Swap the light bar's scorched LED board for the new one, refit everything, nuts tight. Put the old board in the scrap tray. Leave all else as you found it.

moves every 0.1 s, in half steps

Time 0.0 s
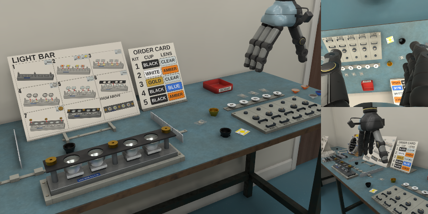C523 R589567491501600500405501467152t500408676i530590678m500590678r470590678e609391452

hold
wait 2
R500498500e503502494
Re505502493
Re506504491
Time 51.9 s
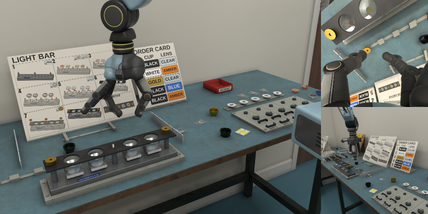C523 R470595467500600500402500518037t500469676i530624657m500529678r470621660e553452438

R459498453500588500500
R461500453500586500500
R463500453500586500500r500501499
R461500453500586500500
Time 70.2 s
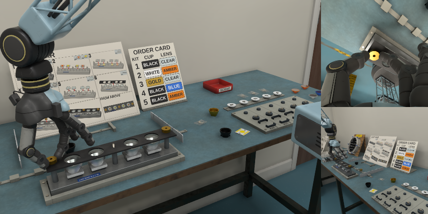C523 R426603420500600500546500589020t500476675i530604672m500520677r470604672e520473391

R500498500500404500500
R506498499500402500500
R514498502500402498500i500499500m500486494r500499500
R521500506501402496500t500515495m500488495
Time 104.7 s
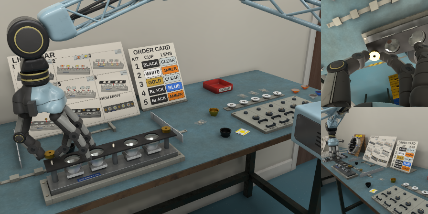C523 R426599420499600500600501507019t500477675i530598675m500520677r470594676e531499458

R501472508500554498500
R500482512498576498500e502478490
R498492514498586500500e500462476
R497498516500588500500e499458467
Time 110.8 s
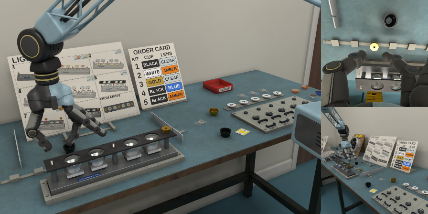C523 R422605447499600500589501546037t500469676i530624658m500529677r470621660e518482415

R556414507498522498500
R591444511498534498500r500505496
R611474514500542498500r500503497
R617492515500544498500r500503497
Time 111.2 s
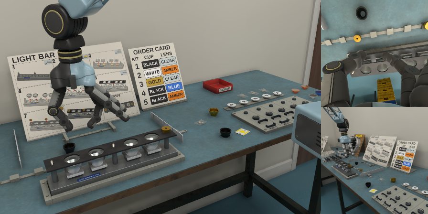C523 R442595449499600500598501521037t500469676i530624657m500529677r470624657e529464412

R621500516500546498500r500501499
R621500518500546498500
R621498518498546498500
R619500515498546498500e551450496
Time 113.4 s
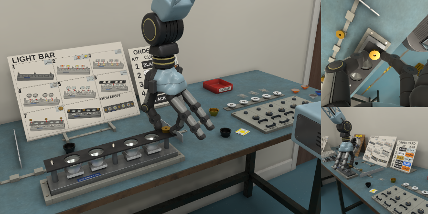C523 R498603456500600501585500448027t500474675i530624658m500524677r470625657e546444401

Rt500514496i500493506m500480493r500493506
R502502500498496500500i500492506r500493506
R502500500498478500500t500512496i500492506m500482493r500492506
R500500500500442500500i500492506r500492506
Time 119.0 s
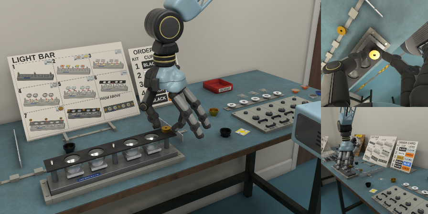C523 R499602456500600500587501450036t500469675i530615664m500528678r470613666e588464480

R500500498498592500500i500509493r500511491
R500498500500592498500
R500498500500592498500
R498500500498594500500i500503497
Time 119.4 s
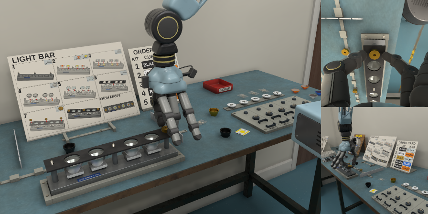C523 R499602456500600500535500406036t500469676i530622659m500528678r470624658e583456471

R500500500498596500500i500503497r500501499e482474461
R502498500500596500500
R500500498500596498500
R500500498500598498500
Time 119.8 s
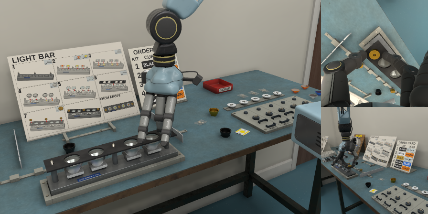C523 R499602456500600500464500407036t500469676i530622659m500528678r470624657e579450461

R500500500500598500500
R502500500500600500500
R500498500498602500500e480482460
R500500500498602500500
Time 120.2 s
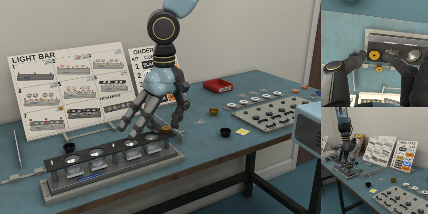C523 R499602456500600500410500457036t500469676i530622659m500528678r470624657e574446452

R502500500500602498500
R500500498500602498500
R498498498500602500500
R500500500500602500500
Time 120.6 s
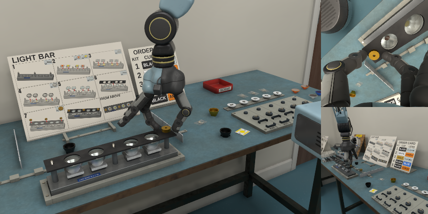C523 R499602456500600500405500533036t500469676i530622659m500528678r470625657e568442442

R502500498500602500500
R500500498500604500500e480494460
R500500500500606500500
R500500500500606500500
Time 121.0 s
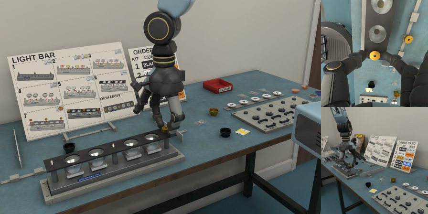C523 R499602456500600500457500590036t500469676i530622659m500528678r470625657e564441433

R500500500500606498500
R500500500500606498500
R500500500500608500500
R500500500500608500500
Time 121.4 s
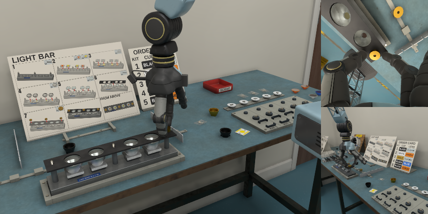C523 R499602456500600500535500594036t500469676i530622659m500528678r470625657e558440423

R502500498500608500500
R500500500500606498500
R500500500500606498500
R500500500500606500500
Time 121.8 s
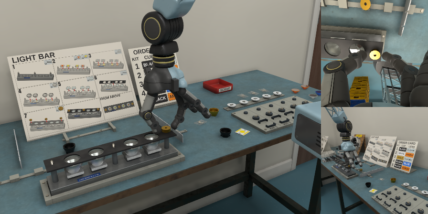C523 R498602456500600499592500539036t500469676i530622659m500528678r470625657e553441413

R502500500502604500500e479506458
R502500500500602498500
R500500498500602498500
R498500500500578500500
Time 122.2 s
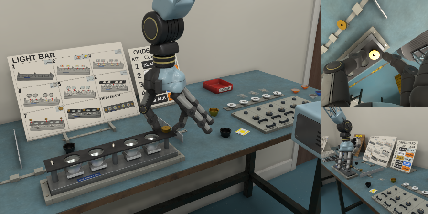C523 R499602456500600500593500463036t500469676i530622659m500528678r470625657e548443404

R500500500500538500500
hold
hold
hold
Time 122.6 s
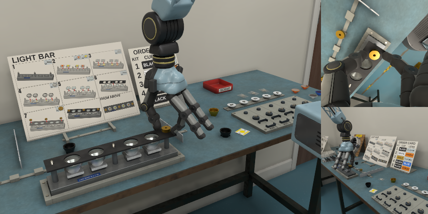C523 R499602456500600500585500447036t500469676i530622659m500528678r470625657e547443402

R500502500t500504500i500503497m500497500
R500504500t500506500m500493500e494506489
Rm500495500e490508484
Rt500505500i500503497m500495500
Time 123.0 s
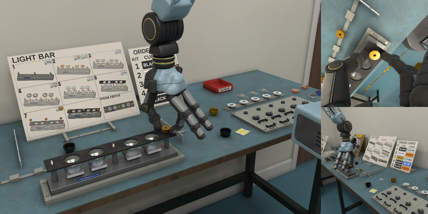C523 R498603456500600500585500448027t500474676i530622660m500524678r470625657e546444400

Rt500505500m500495500
R502502500500498500500t500503499i500503497m500497499
R502502500500496500500t500507497i500501499m500490496r500495504
R502502500500488500500t500512495i500497503m500483493r500493506
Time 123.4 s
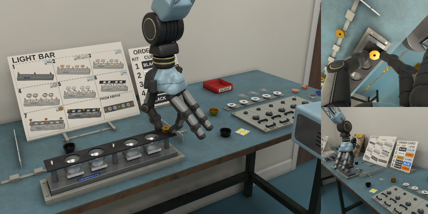C523 R498603456500600500586500449022t500476676i530621661m500521678r470624657e546444400

R500502500500454500500t500513495i500493505m500481493r500492506
R500500500500416500500i500492506r500492506
R500500500500400500500i500492506r500492506
R500500500500396500500t500512496i500492505r500492505
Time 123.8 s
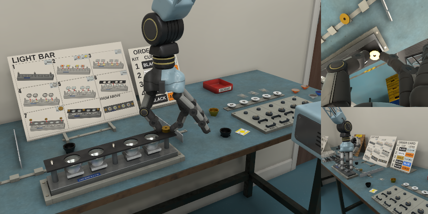C523 R499603456500600500600500498020t500477675i530613667m500521677r470614665e549443406

R500500500500394500500i500493505m500481493r500492505
R500500500500394500500i500496503r500492505
R500500500500392502500i500496502r500492505
R500500500500392502500i500501499r500492504
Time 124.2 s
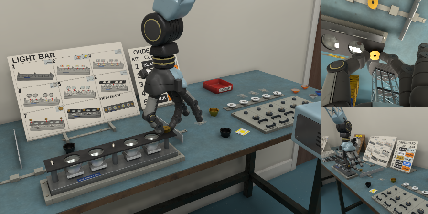C523 R499603456500600500571500571020t500478675i530606672m500521677r470604671e554441416

R500500502500392500500r500492504
R498500500500392500500r500493504
R498498500500392500500
R498498500500392502500
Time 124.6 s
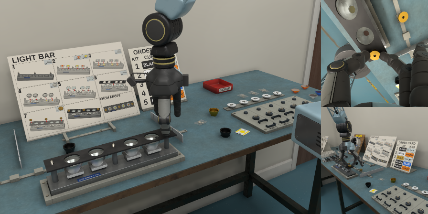C523 R499603456500600501497499600020t500478675i530603674m500521677r470596676e559440425

R498500500498392502500
R498498500498392500500
R498498500500392500500
R498498498500392500500
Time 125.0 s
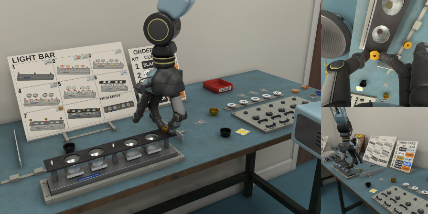C523 R499603456500600500425500567020t500477675i530603673m500521677r470595676e564441434

R498498498500394500500
R498498498500396500500
R498498498498398502500
R500498498498398502500
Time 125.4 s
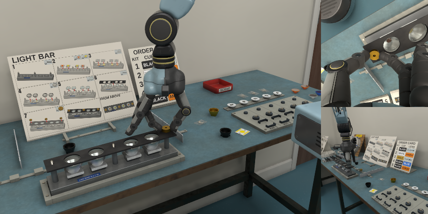C523 R499603456500600500400500494020t500477675i530603673m500520677r470595676e569443444

R500498498500398500500
R500498498500398500500
R500498498500398500500
R502498500500400502500
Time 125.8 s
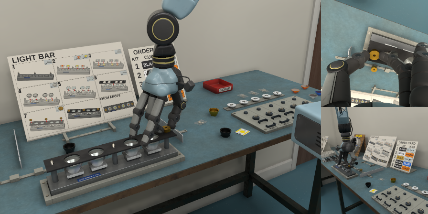C523 R499603456500600500433500426020t500477675i530603673m500520677r470595676e574447454

R500498498500402502500
R502498500500402500500e526526553
R502498500500402500500
R502498500500404500500
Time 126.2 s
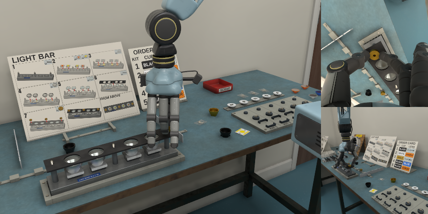C523 R499603456500600500500500400020t500477675i530603673m500520677r470595676e580452464

R502498500500406500500
R502498500500410502500e530538554
R502498502500412502500
R502496502500412502500e525538545
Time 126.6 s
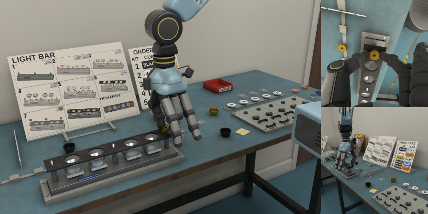C523 R499603456500600500564500423020t500477675i530603673m500520678r470595676e585460475

R500496502502412500500
R502498502502412500500
R500498502500410500500e520538538
R502498502500410500500
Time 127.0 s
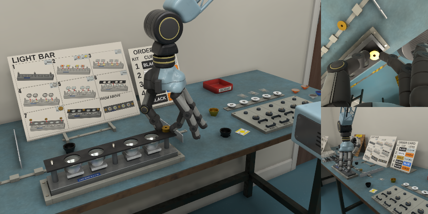C523 R499603456500600500598500479020t500477675i530603673m500520678r470595676e589467483

R502498502500432502500
R500498502500466502500
R500498502500492500500
hold
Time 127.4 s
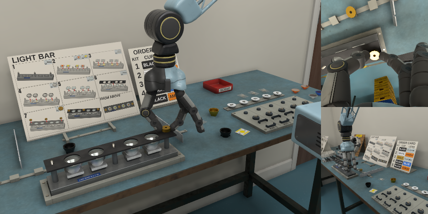C523 R499603456500600500599500512020t500477675i530603673m500520678r470595676e591471486

hold
R500496502t500506498i500503498m500490496
Rt500501500i500501500m500499500
Rt500499500m500501500
R502496500
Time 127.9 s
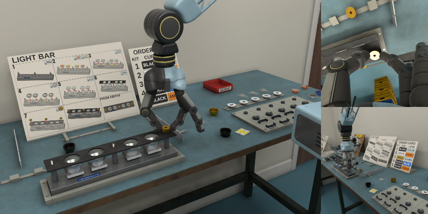C523 R499603456500600500599500511022t500477676i530603674m500522678r470595676e591471486

R502498500500506500500t500499500m500500499
R500500500500514500500t500498500m500501500r500502499
R500500498500542500500t500494500i500503498m500505500r500505497
R500500498500572500500t500493500i500512492m500506500r500517491e488472476
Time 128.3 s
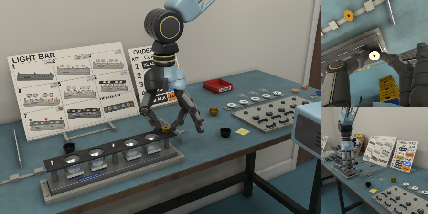C523 R499603457500600500600500496026t500474676i530604673m500524678r470597676e591469484

R500498498500588498500t500495500i500516488r500517490
R500500500498590498500i500515488r500516490
R500500500500590500500i500510492r500512491
R500500500500592500500i500509492r500511491
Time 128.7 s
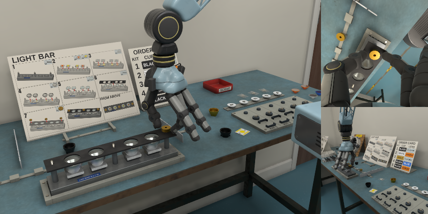C523 R499603456500600500576500435035t500470676i530617664m500528678r470616664e587461477

R500498500500594500500r500508493e482470463
R500500500498594500500
R502500500498594500500i500503497r500503498
R502500500500594498500
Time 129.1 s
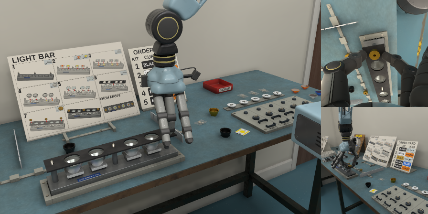C523 R499603456500600500515500401036t500469676i530619662m500528678r470624657e583455469

R500498498500596498500i500503497
R498498498500596500500i500503497
R500500500500598500500i500503497
R500500500498598500500i500503497
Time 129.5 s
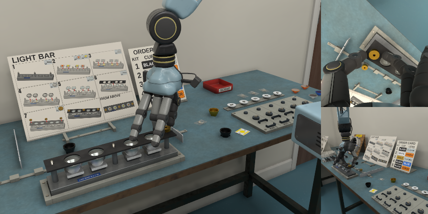C523 R499603456500600500446500416036t500469676i530617664m500528678r470625657e577448458

R500500500498600500500
R502498500500602498500i500505496
R500500498500602498500
R500500498500602500500e480486460
